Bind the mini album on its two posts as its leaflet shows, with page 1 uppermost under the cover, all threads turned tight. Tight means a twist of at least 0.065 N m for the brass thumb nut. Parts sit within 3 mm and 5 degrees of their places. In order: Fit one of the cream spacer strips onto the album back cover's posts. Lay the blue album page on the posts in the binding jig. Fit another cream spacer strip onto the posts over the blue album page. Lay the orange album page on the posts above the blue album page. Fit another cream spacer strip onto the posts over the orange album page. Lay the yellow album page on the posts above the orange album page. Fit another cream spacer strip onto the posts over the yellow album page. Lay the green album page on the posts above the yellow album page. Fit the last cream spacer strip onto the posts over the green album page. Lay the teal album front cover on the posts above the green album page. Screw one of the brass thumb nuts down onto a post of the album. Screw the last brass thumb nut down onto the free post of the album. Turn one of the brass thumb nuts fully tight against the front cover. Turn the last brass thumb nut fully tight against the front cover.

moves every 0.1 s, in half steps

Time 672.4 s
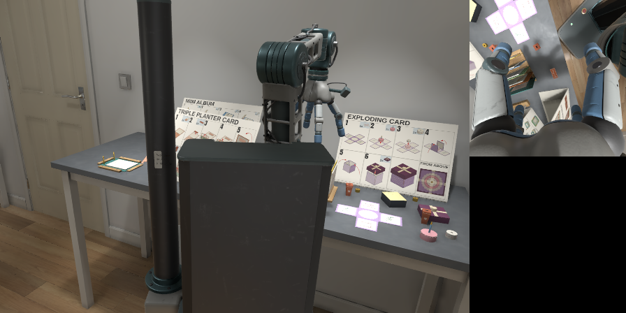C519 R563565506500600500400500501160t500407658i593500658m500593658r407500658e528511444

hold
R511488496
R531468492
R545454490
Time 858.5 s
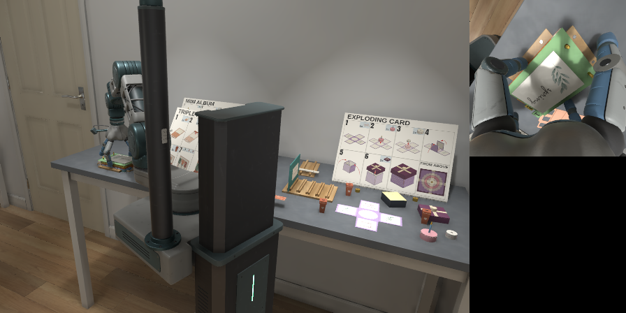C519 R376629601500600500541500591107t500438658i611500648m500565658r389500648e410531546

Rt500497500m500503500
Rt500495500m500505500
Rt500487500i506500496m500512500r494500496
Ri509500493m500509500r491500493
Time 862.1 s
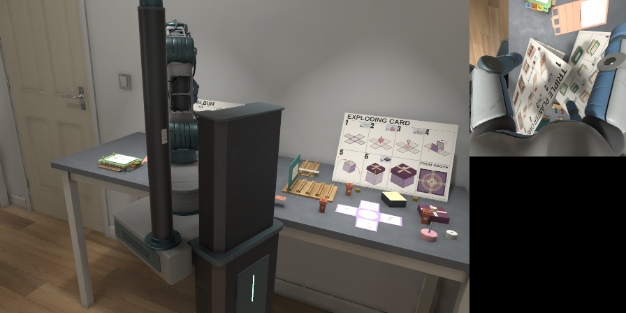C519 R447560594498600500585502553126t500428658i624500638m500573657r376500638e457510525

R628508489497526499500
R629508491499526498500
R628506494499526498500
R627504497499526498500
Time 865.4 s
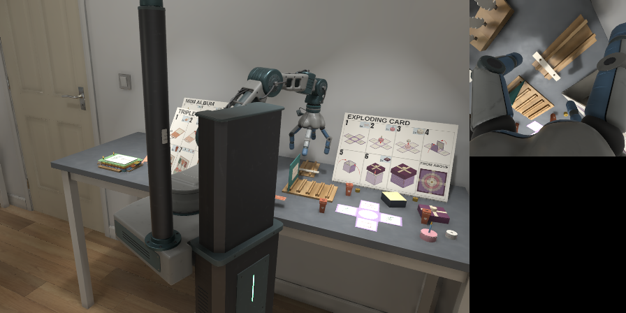C519 R583608592500600500594500466126t500428658i624500638m500573657r376500638e527533546

R498556501
R500560500
R500558500
R500554500
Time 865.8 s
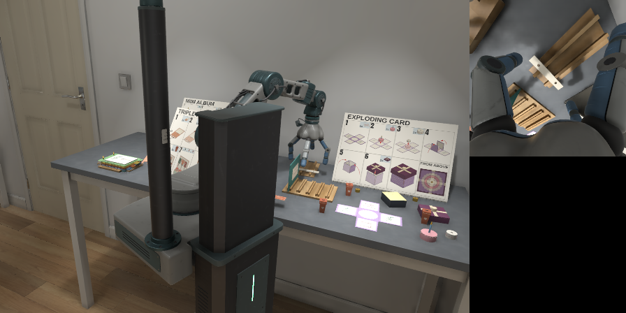C519 R583621592500600500594500466126t500428658i624500638m500573657r376500638e529536548

R500548500
R500538500
R499530498
R499520498
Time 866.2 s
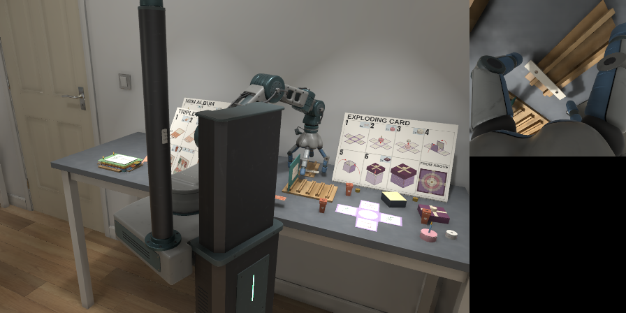C519 R583629592500600500594500466126t500428658i624500638m500573657r376500638e530539549

R500512500
hold
hold
Rt500505500m500494500
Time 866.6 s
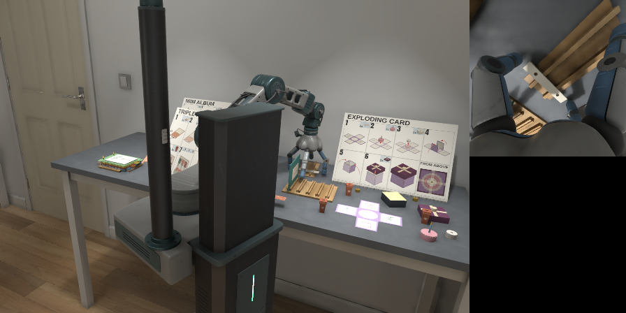C519 R583631592500600500594500466126t500428658i624500638m500573657r376500638e530540549

Rt500512500m500488500
Rm500488500
Rt500501500i499500501m500497500r501500501
Rt500501500i497500503m500498500r503500503
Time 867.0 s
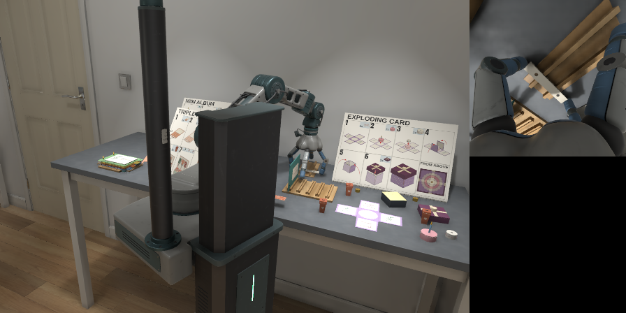C519 R583631592500600500594500466109t500436658i624500638m500564657r376500638e530540549

Ri496500503m500497500r504500503
Rr503500502
Ri498500502r502500502
Ri497500502r503500502
hold
Rr502500502
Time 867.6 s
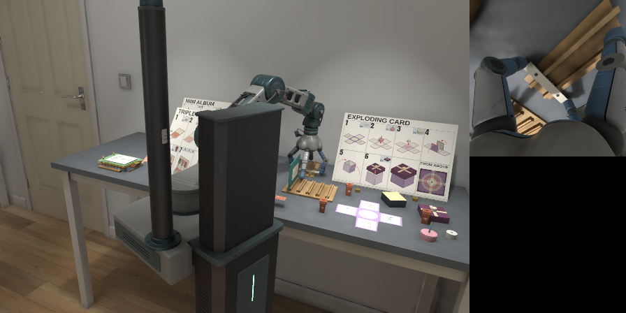C519 R583631592500600500594500466108t500437658i618500643m500564657r382500643e530540549

hold
R500486500
R500460500
R500424500r498500498
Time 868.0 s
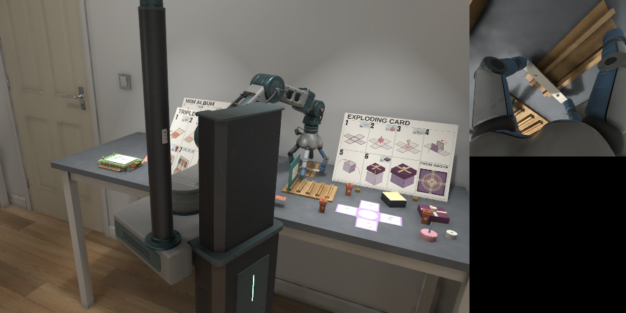C519 R583627592500600500594500466108t500437658i617500643m500564657r382500644e530538549

R499394498
R497376499
R496368500500496500500
R489368501498492501500
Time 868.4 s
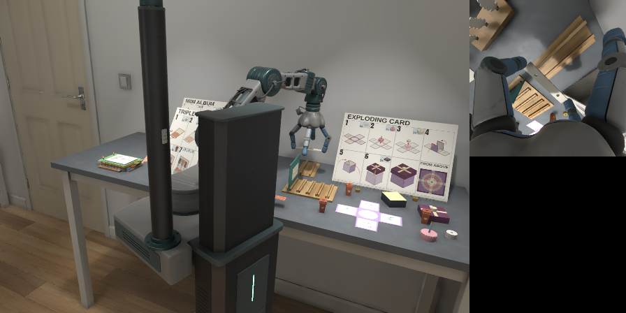C519 R582602592501600501594499467108t500437658i617500643m500564657r380500642e526532545

R479370501498490501500
R461378501499486503500
R441384502498484501500
R419398503498484501500
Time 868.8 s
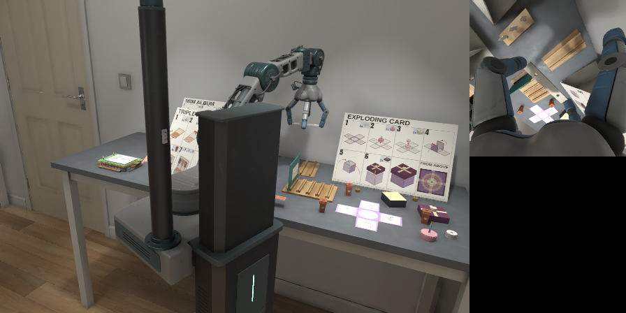C519 R575576592500600500597500475108t500437658i617500643m500564657r380500642e523528544

R401414506500482500500
R385434504501482502500
R377450503498480501500
R373466503498480501500e420460472
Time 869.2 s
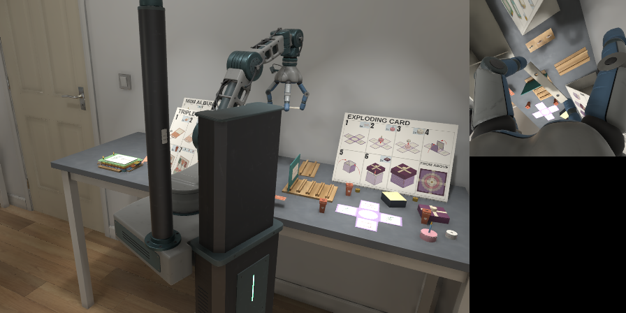C519 R552561593501600501599499489108t500437658i617500643m500564657r380500642e507519541

R369480505498478501500
R368488503499478503500
R368494506499478503500
R368500506500476500500
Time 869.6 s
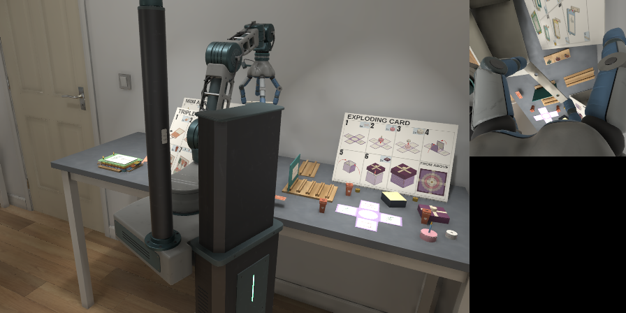C519 R524558595500600500600500505108t500437658i617500643m500564657r380500642e490513534

R368502503500476500500
R368502503498476501500
R367504504499476503500
R368506506499474503500
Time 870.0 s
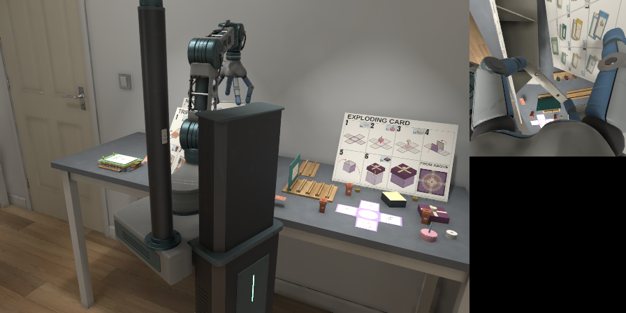C519 R496559596500600500597500523108t500437658i617500643m500564657r380500642e476511528

R368504503500474500500
R369504505500474500500
R368504508500476500500e462500500
R367504509501476502500
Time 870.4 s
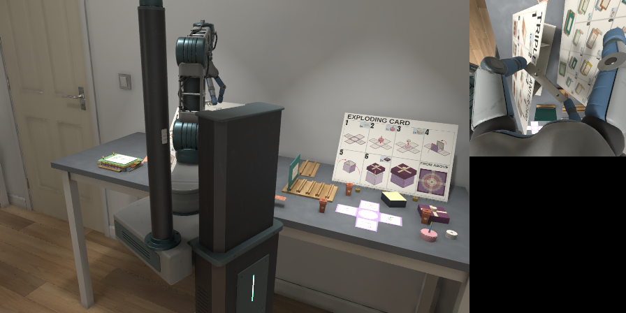C519 R467560597501600500591499540108t500437658i617500643m500564657r380500642e467510527

R369504510501474502500
R367504509498474501500
R367504511498474501500
R367506510501476502500
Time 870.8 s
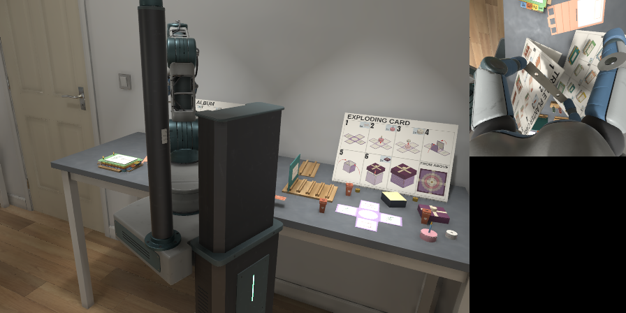C519 R439561600500600499582500557108t500437658i617500643m500564657r380500642e456511532

R369508510501476502500
R369512510501476502500
R370518511500476500500
R372524511502478499500
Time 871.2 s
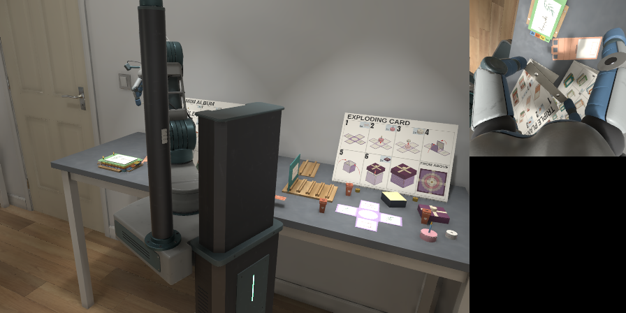C519 R412563602500600499571500570108t500437658i617500643m500564657r380500642e442515540

R374534510503478501500
R376544511501478502500
R381556511501480502500
R390572511501482502500
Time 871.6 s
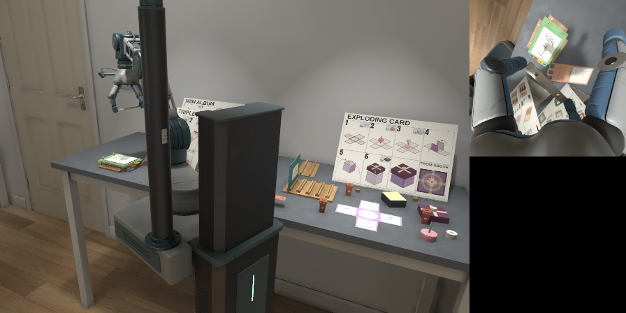C519 R385572605501600500559500581108t500437658i617500643m500564657r380500642e425523548

R402584509501482502500
R418598509501482502500
R431610509501484502500
R450618506501486502500
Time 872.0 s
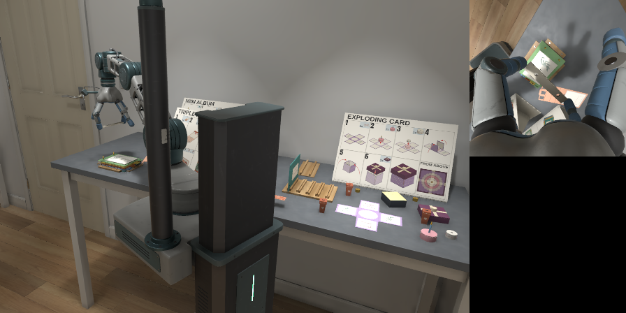C519 R367593606501600499548500588108t500437658i617500643m500564657r380500642e413533552

R467622505501488502500e483530515
R482610504503490501500e492526515
R494586505501494502500e496518511
R499554503e499510507
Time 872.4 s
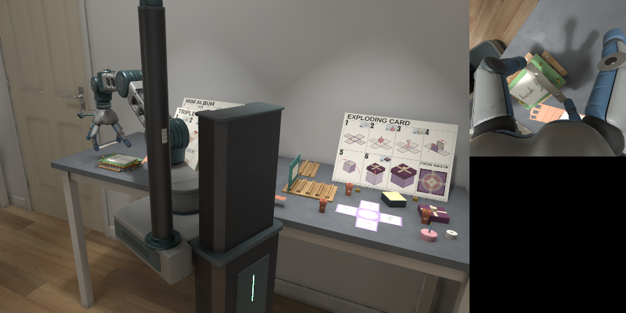C519 R361615607500600500542500591108t500437658i617500643m500564657r380500642e409540555

R500524500e502502504
R503504501e504498500
hold
hold
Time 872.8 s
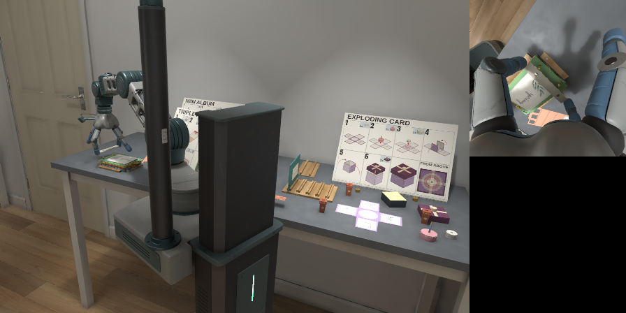C519 R361618607500600500541500591108t500437658i617500643m500564657r380500642e409540555

R497508504500492500500
R492518506500484500500
R493520503
R496516502500496500500
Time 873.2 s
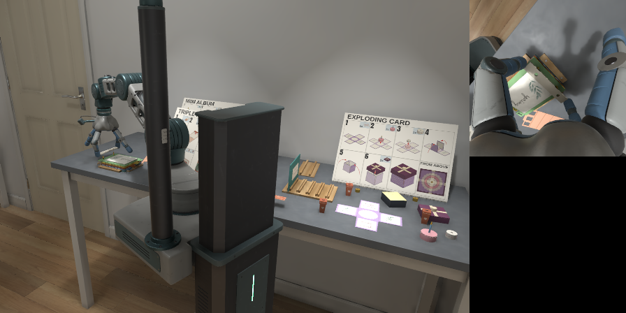C519 R360621608500600500535500594108t500437658i617500643m500564657r380500642e408542556

R500514500
R500512500
R502514499
R502514499
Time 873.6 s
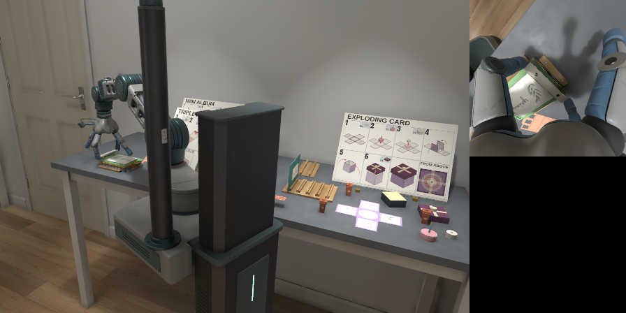C519 R360624608500600500535500594108t500437658i617500643m500564657r380500642e408543557

R500516500
R500518500
R500512500t500501500m500499500
Rt500499500m500501500
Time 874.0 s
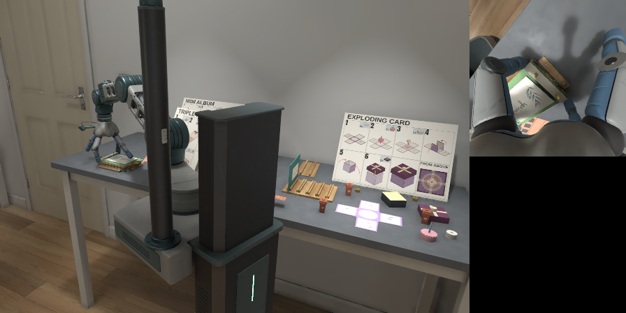C519 R360627608500600499535500594108t500437658i617500643m500564657r380500642e408544557

Rt500496500m500504500
R500500500t500494500m500506500
Rt500489500i503500498m500511500r498500498
Ri504500497r497500497
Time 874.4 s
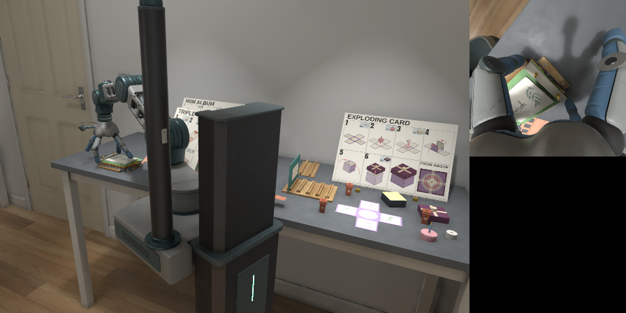C519 R360627608500600500535500594121t500430658i618500643m500570658r380500642e408544557

Ri504500497r497500497
Ri504500497
hold
R500498500r499500499
R500488500
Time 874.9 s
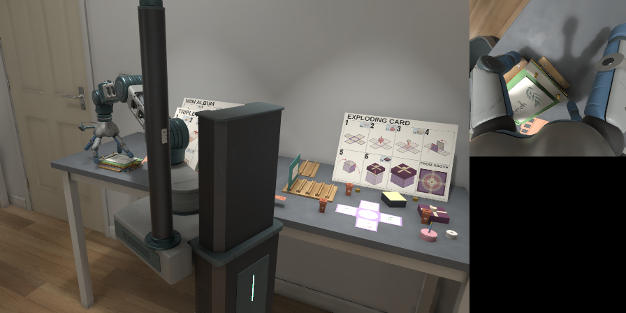C519 R360627608500600500535500594132t500424658i624500638m500575658r377500639e408544557

R500474500
R500454500
R500440500
R500436500
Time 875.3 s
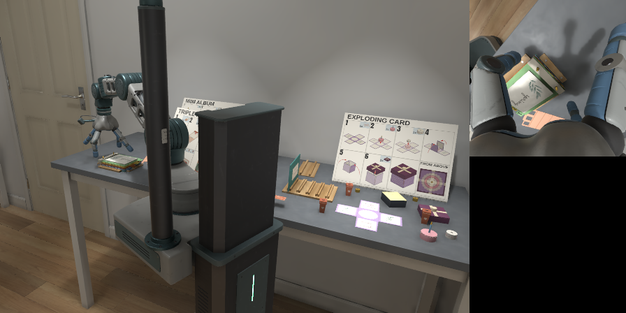C519 R360618608500600500535500594132t500424658i624500638m500575658r376500638e408542556

R500444500
R500466500
hold
hold
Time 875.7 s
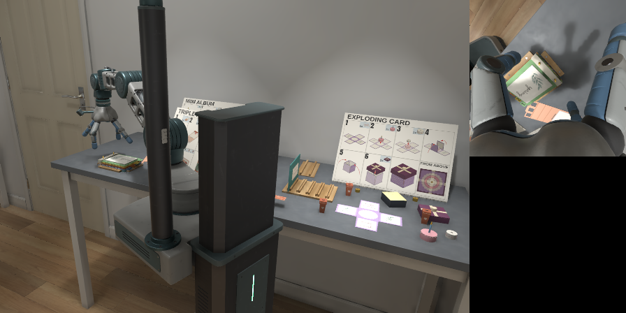C519 R360611608500600500535500594132t500424658i624500638m500575658r376500638e409540555

hold
Rt500499500i499500501m500501500r501500501
Rt500495501i492500507m500506501r508500507
Rt500488501i481500514m500512501r519500514
Rt500486500i474500516m500515500r526500516
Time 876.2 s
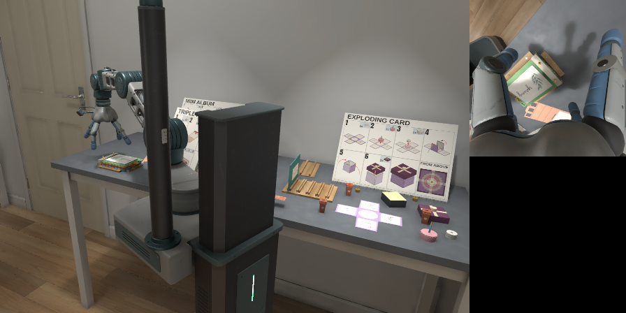C519 R360611608500600500535500594144t500418659i617500645m500581658r383500645e409540555

Rt500488499i477500513m500512499r523500513
hold
hold
hold
hold
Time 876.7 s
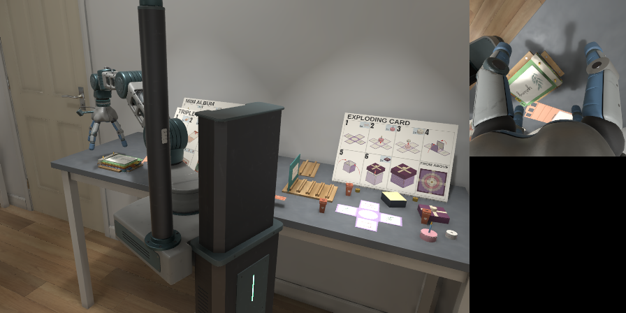C519 R360611608500600500535500594160t500406658i594500657m500593657r406500657e409540555

R520482499502494499500t500512500i487500500m500487500r513500500
R541462498502486499500
R567438497504476500500t500511500m500489500r511500500
R585426497504466500500t500510499i490500499m500489499r510500499
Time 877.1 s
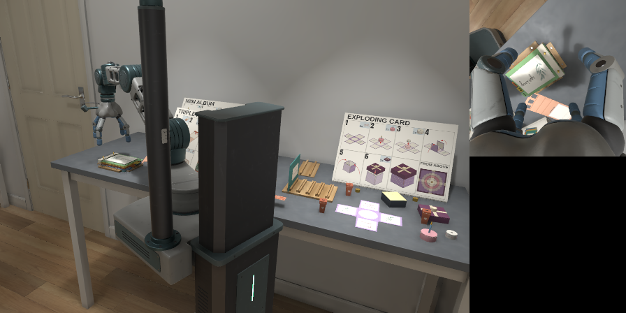C519 R368604608500600502525498597144t500418658i582500658m500581658r418500658e415533552

R596420496504458500500t500511500i489500500m500489500r511500500
R599420494505452497500t500511500i488500500m500489500r511500500
R601422494507446497500t500512500i488500500m500488500r512500500
R602424491507442497500t500511500i489500500m500488500r511500500
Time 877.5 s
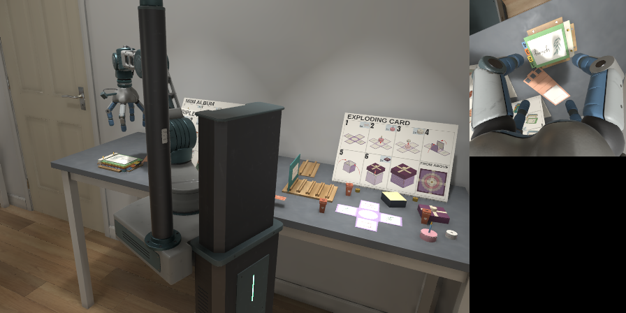C519 R388587607499600507491493599117t500432658i569500658m500568658r431500658e432520544

R607426493507440497500t500511500i489500500m500488500r511500500
R609430492507438497500t500511500i488500500m500488500r511500500e583470460
R611434491509436496500t500512500i488500500m500488500r512500500e582476458
R613438490510434493500t500512500i488500500m500488500r512500500
